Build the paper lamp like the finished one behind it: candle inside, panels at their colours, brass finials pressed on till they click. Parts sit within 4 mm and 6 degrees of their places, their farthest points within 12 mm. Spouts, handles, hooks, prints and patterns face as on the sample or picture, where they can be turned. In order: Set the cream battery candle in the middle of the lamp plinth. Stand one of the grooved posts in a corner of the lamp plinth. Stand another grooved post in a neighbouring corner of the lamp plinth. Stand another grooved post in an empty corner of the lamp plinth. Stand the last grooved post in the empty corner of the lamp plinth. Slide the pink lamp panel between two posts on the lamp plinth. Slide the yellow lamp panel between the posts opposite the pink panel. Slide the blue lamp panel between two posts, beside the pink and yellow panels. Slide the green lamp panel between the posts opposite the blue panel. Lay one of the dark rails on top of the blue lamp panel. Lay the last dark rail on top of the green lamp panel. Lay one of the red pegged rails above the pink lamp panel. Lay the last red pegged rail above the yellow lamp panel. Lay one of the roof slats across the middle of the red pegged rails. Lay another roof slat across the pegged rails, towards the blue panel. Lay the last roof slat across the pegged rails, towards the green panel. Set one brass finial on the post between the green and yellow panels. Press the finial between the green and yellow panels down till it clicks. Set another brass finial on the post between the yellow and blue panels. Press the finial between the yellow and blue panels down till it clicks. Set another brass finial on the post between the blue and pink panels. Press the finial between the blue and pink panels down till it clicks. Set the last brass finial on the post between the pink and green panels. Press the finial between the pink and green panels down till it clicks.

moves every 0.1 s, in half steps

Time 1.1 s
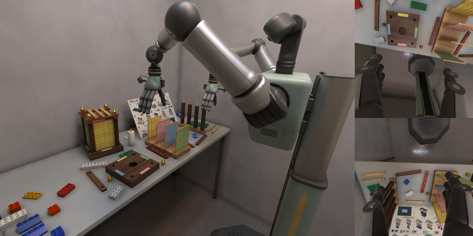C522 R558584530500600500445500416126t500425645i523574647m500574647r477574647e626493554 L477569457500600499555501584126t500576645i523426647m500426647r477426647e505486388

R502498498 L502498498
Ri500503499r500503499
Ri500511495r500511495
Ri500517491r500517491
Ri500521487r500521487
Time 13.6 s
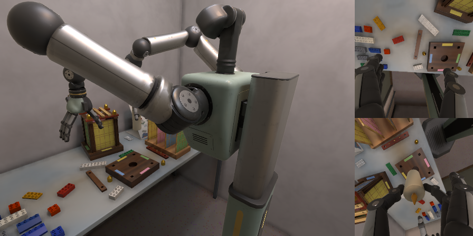C522 R453577459502600499547498412036t500472645i523581644m500526646r477581644e519488493 L408587422500600500564500577126t500576645i523426647m500426647r477426647e431497352

R486564470498490502500
R490576476498488500500
R494584482500486500500
R496594486500486500500 L504498500
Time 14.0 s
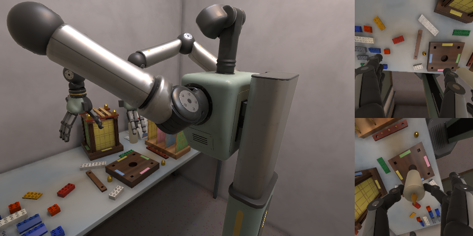C522 R450594454503600499555498416036t500472645i523581644m500526646r477581644e511497491 L408587422500600500564500577126t500576645i523426647m500426647r477426647e431497352

R498598488498486502500
R500598492498488502500
R502586496500490500500
R502564498500492500500
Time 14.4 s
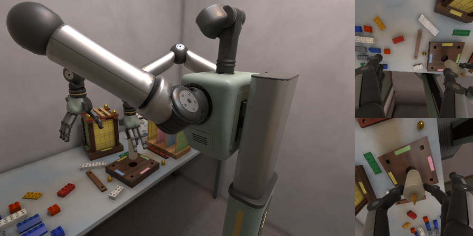C522 R449615452503600499563497422036t500472645i523581644m500526646r477581644e504509491 L408587422500600500564500577126t500576645i523426647m500426647r477426647e431497352

R502542500
R504520498500498502500
R504504500
hold
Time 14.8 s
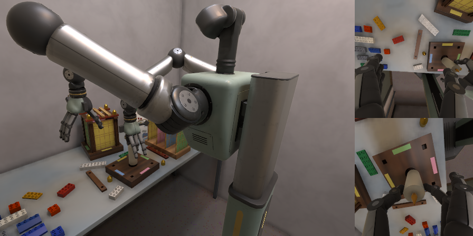C522 R449621452502600499564498423036t500472645i523581644m500526646r477581644e502513491 L408587422500600500564500577126t500576645i523426647m500426647r477426647e431497352

hold
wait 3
L506496500
hold
hold
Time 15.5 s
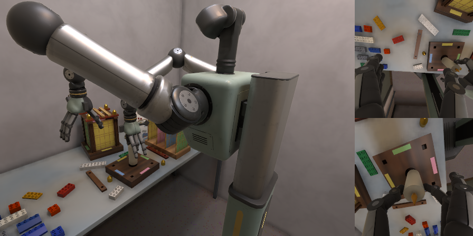C522 R449621452502600499564498423036t500472645i523581644m500526646r477581644e502513491 L408587422500600500564500577126t500576645i523426647m500426647r477426647e431497352

hold
R500506506
R496516512
R498520510500500502500
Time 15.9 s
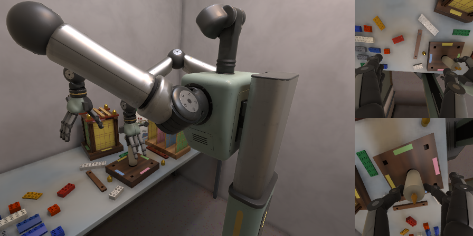C522 R448623454502600499564498423036t500472645i523581644m500526646r477581644e502514491 L408587422500600500564500577126t500576645i523426647m500426647r477426647e431497352

R500518504
R502516500
R504514500
R504514500
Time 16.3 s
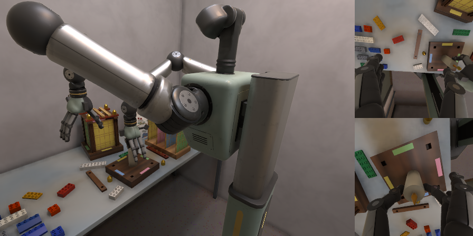C522 R448627454502600499564498423036t500472645i523581644m500526646r477581644e501517491 L408587421500600500564500577126t500576645i523426647m500426647r477426647e431497352

R502512500
R502512500
R502512500
R504508500
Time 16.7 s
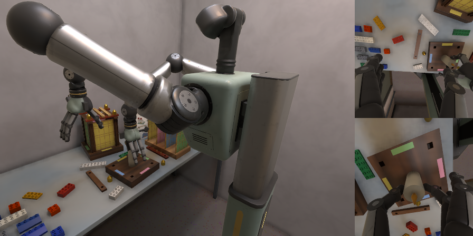C522 R448630454502600499564498423036t500472645i523581644m500526646r477581644e500519491 L408587422500600500564500577126t500576645i523426647m500426647r477426647e431497352

hold
hold
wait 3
R502498502
hold
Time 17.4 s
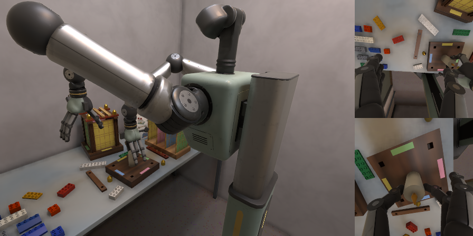C522 R448630454502600499564499423036t500472645i523581644m500526646r477581644e500519491 L408587422500600500564500577126t500576645i523426647m500426647r477426647e431497352

hold
R502498500
hold
Rt500509498i500499500m500484495r500499500
Rt500503500m500494499
Rt500499500i500501500m500501500r500501500
Ri500501500r500501500
Rt500499500
Rm500500499
Rt500497500m500502500
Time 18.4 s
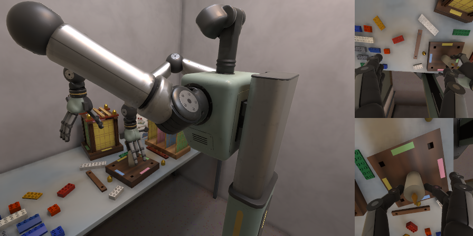C522 R448630454502600499564499423041t500470645i523581644m500529646r477581644e500519491 L408587422500600500564500577126t500576645i523426647m500426647r477426647e431497352

Rt500492500i500507496m500507500r500507496
Rt500490500i500512493m500509500r500512493
Rt500493500i500516489m500507500r500516489
Ri500514490r500514490
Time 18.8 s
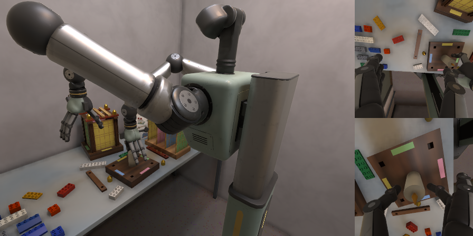C522 R448630454502600499564498423057t500462645i523594636m500537646r477594636e500519491 L408587422500600500564500577126t500576645i523426647m500426647r477426647e431497352

Rm500501500
Ri500506495r500506495
R502488500
R502474500
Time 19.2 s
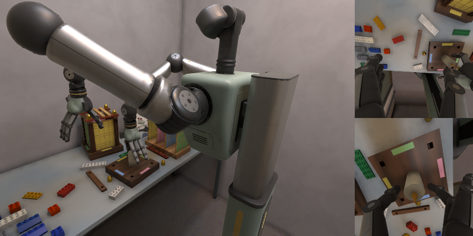C522 R448629454502600499564499423058t500462645i523601631m500537646r477601631e500519491 L408587422500600500564500577126t500576645i523426647m500426647r477426647e431497352

R502460500i500502498r500502498
R504454500
R504458502
R502468500
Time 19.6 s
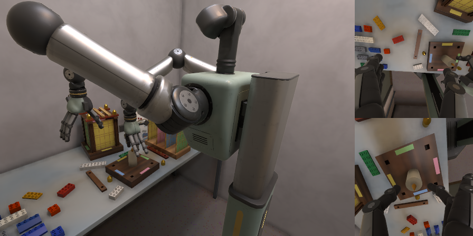C522 R448620454502600499564499423058t500462645i523601631m500537646r477601631e503513492 L408587422500600500564500577126t500576645i523426647m500426647r477426647e431497352

R502482500
hold
hold
hold
R502496500e498494492 L504496500
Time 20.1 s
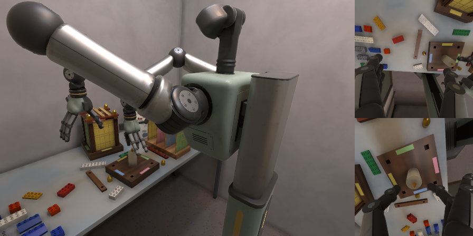C522 R448619454502600499564498423058t500462645i523601631m500537646r477601631e503512492 L408587422500600500564500577126t500576645i523426647m500426647r477426647e431497352

R502488500e498486492 L504488500e500488506
R504478500e498480496 L502478500e500478508
R504468500e498472498 L502468500e498470506
R502460500e498466498 L504458500e498464506
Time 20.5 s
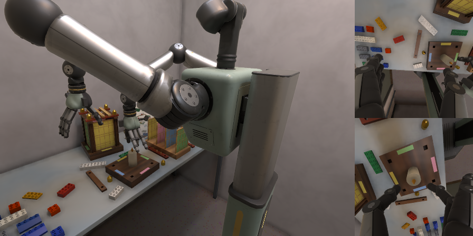C522 R448613454502600499564498423058t500462645i523601631m500537646r477601631e503507491 L408582422500600500564500577126t500576645i523426647m500426647r477426647e432492352

R502452500e498460498 L504450500e500458506
R504450500e500458498 L504448500e500456506
R504450502e500458498 L504452500e498458506
R504456500e498462498 L504456500e498460506
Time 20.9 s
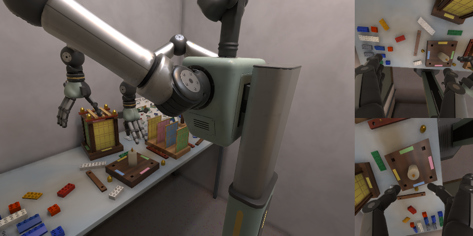C522 R448603454502600499564499423058t500462645i523601631m500537646r477601631e504497491 L408571421500600500564500577126t500576645i523426647m500426647r477426647e432483352

R502458500e498462496 L502458502e498460506
R502462500e496464496 L502460502e498462506
R502458500e498462498 L504458500e498460506
R504460500e498464498 L504460500e498462506
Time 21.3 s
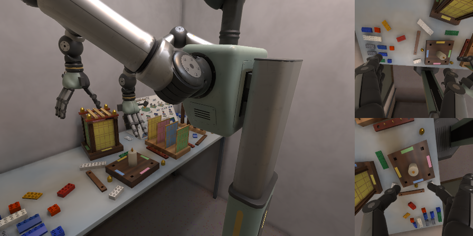C522 R448594454502600499564498423058t500462645i523601631m500537646r477601631e503489491 L408563422500600500564500577126t500576645i523426647m500426647r477426647e432474352

R504460500e498464498 L504460500e498462506
R504458502e498464498 L504458500e498462506
R504458500e498464498 L504458500e498462506
R504460500e496464498 L504460500e496462506
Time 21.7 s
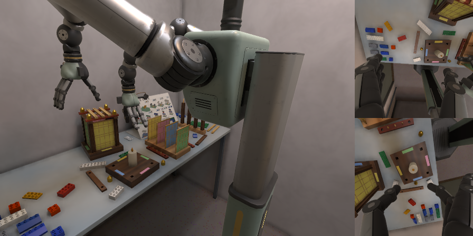C522 R448586454502600499564498423058t500462645i523601631m500537646r477601631e504480491 L408554422500600500564500577126t500576645i523426647m500426647r477426647e432466352

R504458500e496462496 L504456500e498460506
R502460502e496462496 L502458500e498460506
R502458500e498462496 L502456500e498460506
R504458500e498464498 L504458500e498462506
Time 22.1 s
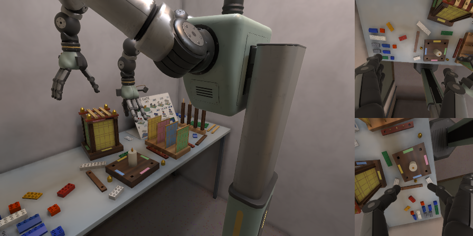C522 R448577454502600499564498423058t500462645i523601631m500537646r477601631e503471491 L408545422500600500564500577126t500576645i523426647m500426647r477426647e432457352

R504458500e498464498 L504458500e498462506
R504460500e498464498 L504460500e498462506
R504460500e496464496 L504460500e498462506
R504462500e496464498 L504460500e496462506
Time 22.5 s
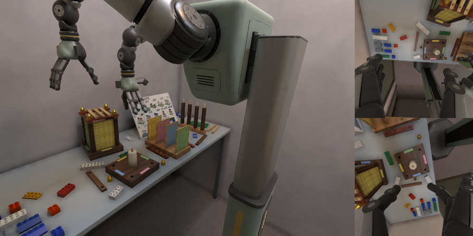C522 R448568454502600499564498423058t500462645i523601631m500537646r477601631e504462491 L408537422500600500564500577126t500576645i523426647m500426647r477426647e432448352

R504466500e494468498 L504466500e494462506
R502474502e494476496 L504476500e496470508
R502486502e496488496 L504486500e496486506
R504494500
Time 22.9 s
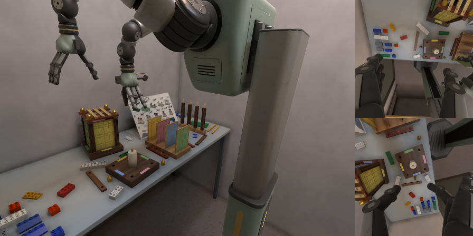C522 R448564454502600499564498423058t500462645i523601631m500537646r477601631e503457491 L408532422500600500564500577126t500576645i523426647m500426647r477426647e431442352

hold
hold
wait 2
R512494512500502500500t500503500i500502498m500497500r500502498
R520492526500506500500t500505500m500495500 L504498500
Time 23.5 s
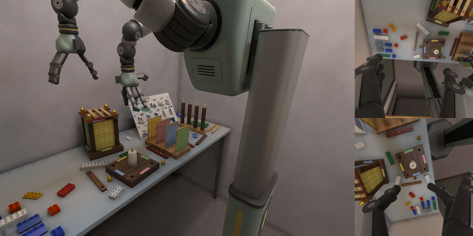C522 R449564455502600499564498423057t500462645i523601631m500537646r477601631e503456492 L408532421500600500564500577126t500576645i523426647m500426647r477426647e431442352

R534492546500510500500
R546494562500514500500i500502498m500495499r500502498
R557496578500518500500t500513497i500500499m500481495r500499500
R563500586500520500500t500502500i500503498m500498500r500503498e555492572
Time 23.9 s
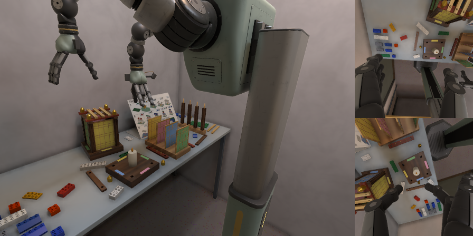C522 R457563467502600499556498417042t500468645i523599632m500528645r477599632e511455505 L408532422500600500564500577126t500576645i523426647m500426647r477426647e431442352

R567502590500522500500t500499500i500503498m500504501r500503498e561494572
R565502588500524500500i500503498r500503498e564498570
R565502590500526498500i500503497m500504501r500503497e566500566
R565504592500526498500e570502562
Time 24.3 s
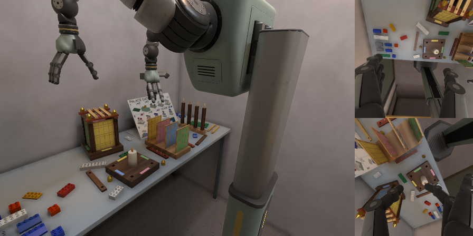C522 R471564486501600498540498408045t500468645i523601631m500531646r477600631e526454520 L408532422500600500564500577126t500576645i523426647m500426647r477426647e431442352

R565504590500528500500r500503497e574504557
R567504590500528500500i500504497e578506553
R567504588500528500500e582520555
R567504590500530500500i500502498e588532555
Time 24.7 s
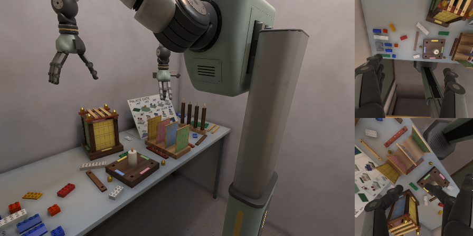C522 R485565505501600497520497402046t500467645i523602630m500531647r477600631e544455533 L408532422500600500564500577126t500576645i523426647m500426647r477426647e431442352

R565506592500530498500e590540551
R565506590500530498500e584540539
R565506590500530500500
R565506586500530500500
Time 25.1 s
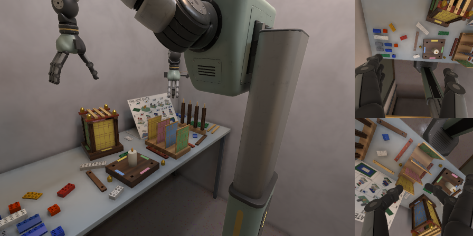C522 R499567525500600496497496400046t500467645i523602629m500531647r477600631e564463542 L408532422500600500564500577126t500576645i523426647m500426647r477426647e431442352

R565506588500530500500
R565508588500530500500
R563510588502530500500
R565512588502530498500
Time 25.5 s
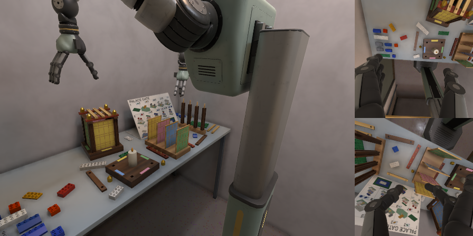C522 R513569544499600496475496403046t500467645i523602629m500531647r477600631e581468544 L408532422500600500564500577126t500576645i523426647m500426647r477426647e431442352

R565512588500528500500
R565514586500528500500
R565518586500528500500
R563520586500526500500
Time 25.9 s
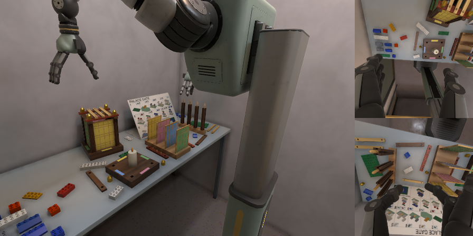C522 R526572563498600495455495411046t500467645i523602629m500531647r477600631e593474544 L408532422500600500564500577126t500576645i523426647m500426647r477426647e431442352

R561524584502524500500
R559530580502522500500e510532502
R550534568500520500500
R542534556500516500500
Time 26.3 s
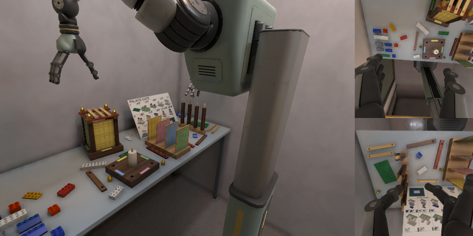C522 R539579581497600495441494420046t500467645i523602629m500531647r477600631e597480544 L408532422500600500564500577126t500576645i523426647m500426647r477426647e431442352

R530534542502512500500e492526504
R522536526502510500500
R514542514502508500500
R506542506502506500500
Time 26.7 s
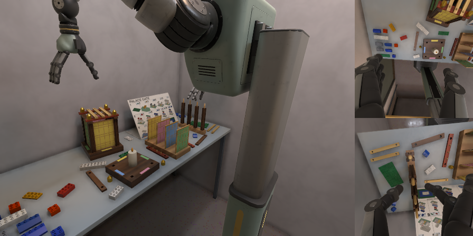C522 R544588588496600496434494425046t500467645i523602629m500531647r477600631e596485545 L408532422500600500564500577126t500576645i523426647m500426647r477426647e431442352

R504542500e486526504
R502534498e488524502
R500518496e490512504
R500504496e494506502
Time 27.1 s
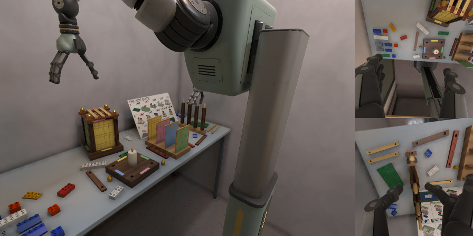C522 R544595589497600496434495425046t500467645i523602629m500531647r477600631e594488545 L408532422500600500564500577126t500576645i523426647m500426647r477426647e431442352

hold
hold
hold
hold
R498496496
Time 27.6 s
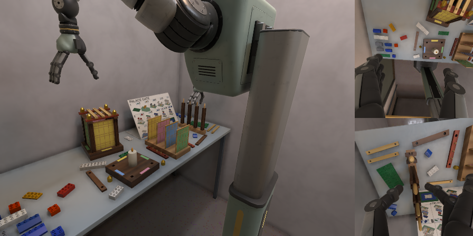C522 R544595588497600496434495425046t500467645i523602629m500531647r477600631e595489545 L408532422500600500564500577126t500576645i523426647m500426647r477426647e431442352

hold
hold
hold
R498510496500498500500
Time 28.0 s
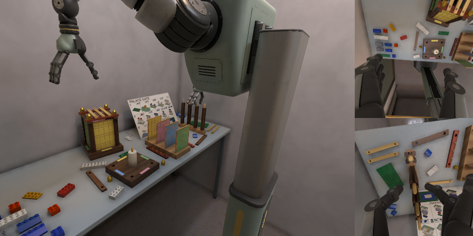C522 R544595588497600496434495425046t500467645i523602629m500531647r477600631e595489545 L408532422500600500564500577126t500576645i523426647m500426647r477426647e431442352

R498524496500496500500
R498538496500496500500
R498542496500496500500t500501500m500498500r500502498
R498538498t500504500m500495500
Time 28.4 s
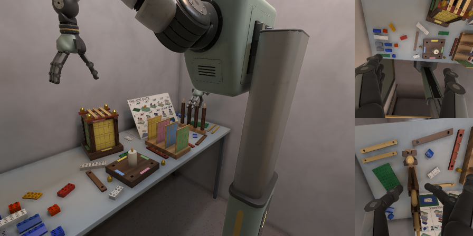C522 R543604588497600496436495423045t500468645i523602629m500531647r477600632e591492546 L408532422500600500564500577126t500576645i523426647m500426647r477426647e431442352

R500530498
R502516496t500504500m500496500
R502502496t500504500i500499501m500494499
Rt500512497i500495504m500481494r500500499
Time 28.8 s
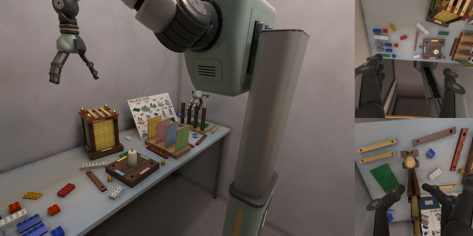C522 R543607588497600496436495423034t500472645i523602630m500524646r477599632e590494546 L408532422500600500564500577126t500576645i523426647m500426647r477426647e431442352

Rt500502500i500501500m500498500r500503497
Rt500503501m500500502
Rt500502500i500502498m500498501
Rt500515495i500497503m500477491r500502498
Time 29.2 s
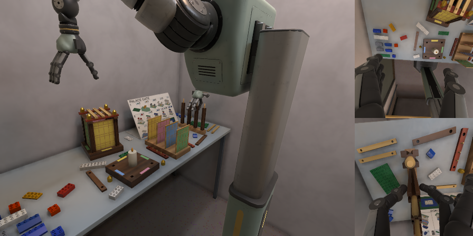C522 R543607588497600496436495423022t500477644i523602630m500517646r477598633e590494546 L408532422500600500564500577126t500576645i523426647m500426647r477426647e431442352

Rt500527488i500494505m500461478r500499501
Rt500504499i500501500m500495499r500504496
Rt500515495i500498502m500480491r500503498
Rt500524489i500494504m500467480r500499500
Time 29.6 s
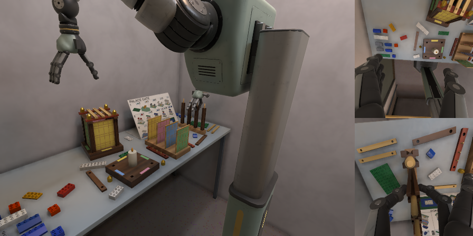C522 R543607588497600496436495423017t500480644i523599632m500515645r477598633e590494546 L408532422500600500564500577126t500576645i523426647m500426647r477426647e431442352

R500496498t500519492i500494505m500472485r500495504
R500486498t500513495i500494505m500480491r500494505
R500474498t500512496i500493504m500482493r500493505
R502462496r500494504
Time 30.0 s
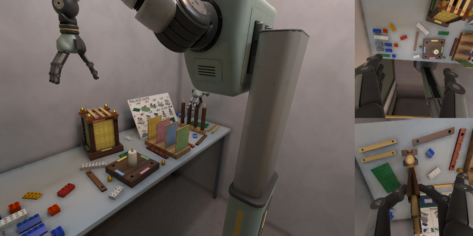C522 R543604588497600496436495423017t500480644i523590640m500515645r477591639e591493546 L408532422500600500564500577126t500576645i523426647m500426647r477426647e431442352

R502454496i500497502m500481492r500496503
R502456498r500495503
R500466498t500514495m500479490r500497502
R500482498t500518493i500503498m500474487r500499500
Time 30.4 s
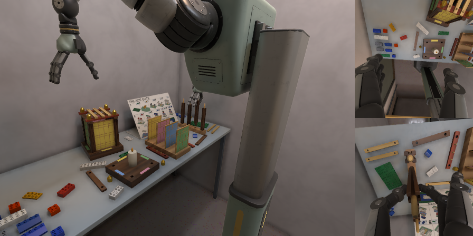C522 R543596588497600496436495423017t500480644i523586642m500515645r477586642e594490545 L408532422500600500564500577126t500576645i523426647m500426647r477426647e431442352

R500492498t500521491m500470484r500499500
Rt500523490m500466481
Rt500526488m500463477r500496502
R502496496t500528485m500460473r500495502
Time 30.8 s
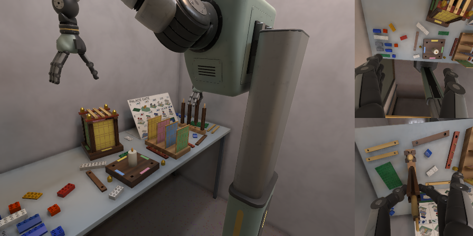C522 R543596588497600496436495423016t500480644i523586642m500514645r477584642e594490545 L408532422500600500564500577126t500576645i523426647m500426647r477426647e431442352

R500484492500498500500r500495502
R496470488500494500500t500528486r500496502
R488456476500490500500r500497501e504478500
R480446460500488500500e508476498
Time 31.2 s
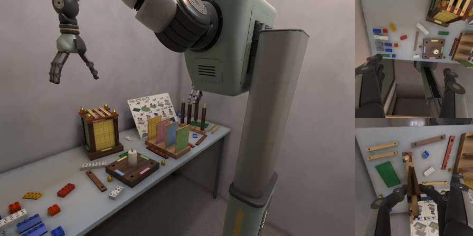C522 R541589585497600496440495420015t500481643i523586642m500514645r477578645e595487545 L408532422500600500564500577126t500576645i523426647m500426647r477426647e431442352

R470438442500484500500e512476498
R463434428500478500500e510476498
R459434420500476500500e500476498
R457436418500474500500
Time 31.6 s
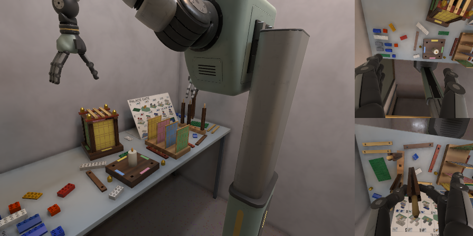C522 R533576569498600496454495412015t500481643i523586642m500514645r477578645e599482544 L408532422500600500564500577126t500576645i523426647m500426647r477426647e431442352

R455438414500472500500
R455440414500472500500e474466502
R455446414498472500500e464458502
R455450412498470500500e460450500
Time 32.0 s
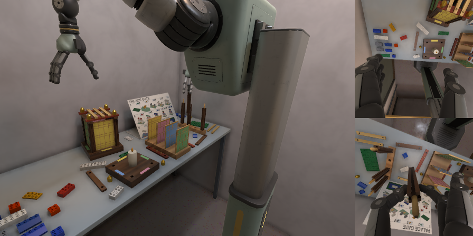C522 R523564551499600495473495404015t500481643i523586642m500514645r477578645e595475544 L408532422500600500564500577126t500576645i523426647m500426647r477426647e431442352

R455456410498470498500e452456500
R455460412500470500500e448462498
R455468412500470500500t500522490i500502499m500466480r500499501e444460496
R457476414498472500500t500518493m500472485r500498501e438456492
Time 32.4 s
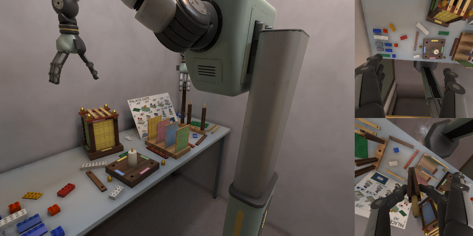C522 R513556533500600496496496400016t500481643i523587641m500514645r477577645e585466543 L408532422500600500564500577126t500576645i523426647m500426647r477426647e431442352

R455482414498472500500t500512496i500501499m500480491r500497501e430462490
R455488412498470500500t500513495m500479490r500499500e426474491
R453496410498470500500t500512496m500481492e420480489
R453504408498470502500i500498501r500502500
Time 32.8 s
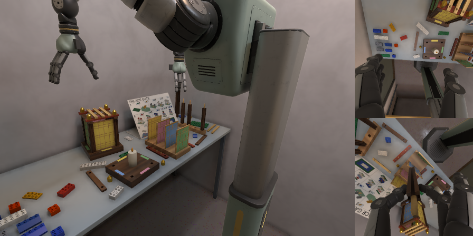C522 R503555514502600495518495402017t500480644i523587641m500515645r477576646e570459541 L408532422500600500564500577126t500576645i523426647m500426647r477426647e431442352

R457510410500472502500i500497502
R459516416500472500500
R457522416498472500500t500514494i500498501m500479490
R455530412498470502500i500500499e406508469
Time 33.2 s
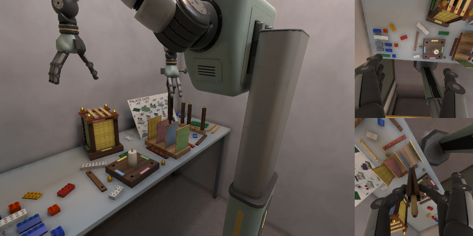C522 R493559496503600496538495408017t500480644i523584643m500515645r477577646e551459537 L408532422500600500564500577126t500576645i523426647m500426647r477426647e431442352

R455538410500470502500i500500499e402512461
R457544408500470502500t500516494i500498501m500477489r500500499e400522455
R457548412498472500500t500519492i500495502m500472485e406530451
R457550416498474502500t500522490m500468482e412542449
